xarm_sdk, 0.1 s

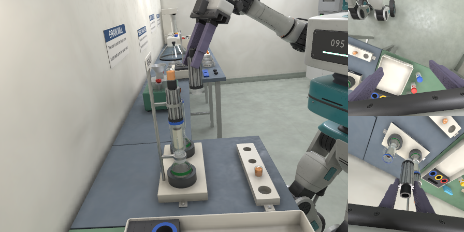R 604 -46 1139, 49 7 -87, -14 99 0, 37. L 442 414 1110, 0 0 -100, -20 98 0, 128. Base. Camera 845 628 1289, -23 -89 -39, -95 29 -10
right.set_servo_cartesian([604.2, -46.5, 1139.0, 179.9, 29.6, -172.1])
right.set_gripper_position(246)
left.set_servo_cartesian([442.2, 413.6, 1109.6, -179.9, 0.0, -168.5])
left.set_gripper_position(850)
base.move(0.0, 0.0, 0.0)

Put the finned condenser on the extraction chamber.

right.set_servo_cartesian([626.9, -88.9, 1145.0, 180.1, 29.7, -172.2])
right.set_gripper_position(213)
